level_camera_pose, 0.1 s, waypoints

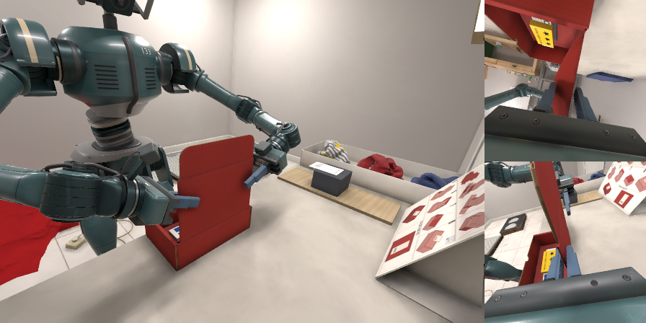R -90 256 410, 63 41 67, 73 0 -69, 7. L 19 257 524, -64 43 -64, 71 0 -70, 35. Base. Camera 1223, 3 37 93, 100 -7 0
R478564353563541567573500431007 L505564381436543436571500430035 B500500500

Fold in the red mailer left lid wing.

R477565352562542566573500432004 L513560388436543436571501430035
